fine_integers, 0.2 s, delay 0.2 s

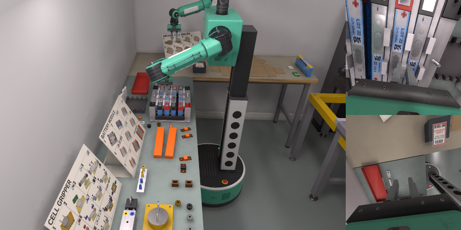R 358 -507 350, -1 0 -100, -100 0 1, 26. L 408 6 119, 1 0 -100, 100 1 1, 13. Base. Camera 301 1735 1056, 2 -84 -55, -100 -3 1
35764,-50657,34994,22160,-22172,-60,2591,40768,619,11901,22109,22245,148,1291,0,0,0

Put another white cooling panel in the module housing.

35763,-50663,34997,22164,-22176,-47,2591,40746,573,11826,22119,22255,147,2591,12,1,0
